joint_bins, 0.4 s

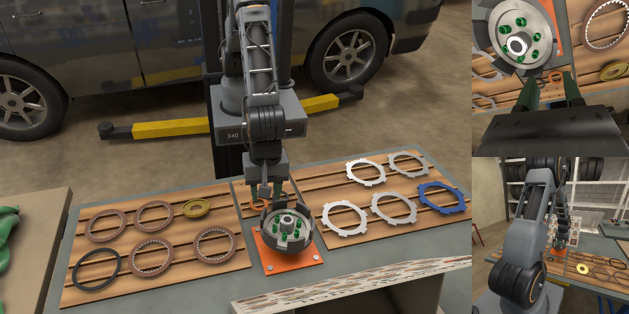R joints 0 27 111 0 40 0, 495 -1 128, 4 0 -100, -1 -100 0, 42. Torso joints 541. Base. Camera 1009 -102 673, -77 5 -64, 11 99 -5

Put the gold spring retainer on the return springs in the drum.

173 115 162 141 94 63 233 128 128 128 128
